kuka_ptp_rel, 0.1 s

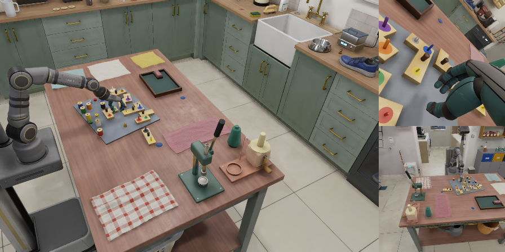R joints -37 11 -32 110 -14 26 30, 526 34 86, 0 0 -100, 97 -22 0, 25, tips 12 21 104, 20 58 105, 6 58 105. Torso joints 522. Base. Camera 222 -1269 1084, 39 65 -65, 87 -48 4

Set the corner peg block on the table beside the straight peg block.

PTP_REL {A1 -3.51, A2 -1.14, A3 0.17, A4 1.10, A5 -4.23, A6 1.48, A7 6.27}
GRIP(24.8)
